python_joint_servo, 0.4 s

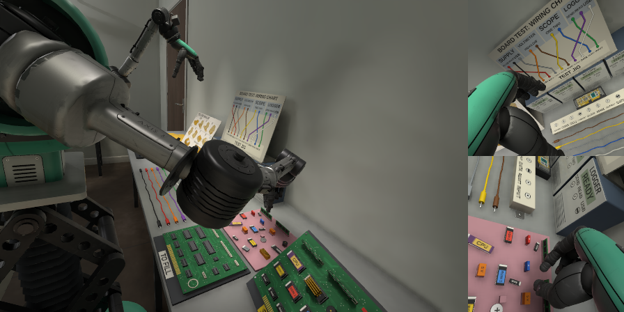R joints 55 39 -62 71 85 -55 -42, 563 -170 98, -1 -3 -100, 50 87 -3, 4, tips 15 33 124, 16 61 125, 6 44 74, -10 40 66, -21 39 60. L joints 73 54 -28 114 66 -111 38, 451 264 498, 0 0 -100, -100 0 0, 96, tips 15 12 123, 21 -106 124, 4 -106 125, -13 -107 122, -28 -104 102. Torso joints 341. Base. Camera 79 -610 478, 56 77 -31, 82 -57 9
right.servo_j([0.958, 0.676, -1.080, 1.238, 1.478, -0.957, -0.730])
right.gripper.move(0.004)
right.move_thumb(0.015, 0.033, 0.124)
right.move_index(0.016, 0.061, 0.125)
right.move_middle(0.006, 0.044, 0.074)
right.move_ring(-0.010, 0.040, 0.066)
right.move_little(-0.021, 0.039, 0.060)
left.servo_j([1.279, 0.942, -0.485, 1.983, 1.160, -1.944, 0.667])
left.gripper.move(0.096)
left.move_thumb(0.015, 0.012, 0.123)
left.move_index(0.021, -0.106, 0.124)
left.move_middle(0.004, -0.106, 0.125)
left.move_ring(-0.013, -0.107, 0.122)
left.move_little(-0.028, -0.104, 0.102)
torso.move(0.341)
base.move(0.000, 0.000, 0.000)

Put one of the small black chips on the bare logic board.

right.servo_j([0.912, 0.574, -1.076, 1.019, 1.599, -0.924, -1.050])
right.gripper.move(0.006)
right.move_thumb(0.015, 0.032, 0.124)
right.move_index(0.016, 0.062, 0.125)
right.move_middle(0.006, 0.044, 0.075)
right.move_ring(-0.010, 0.040, 0.067)
left.servo_j([1.276, 0.943, -0.485, 1.984, 1.161, -1.943, 0.668])
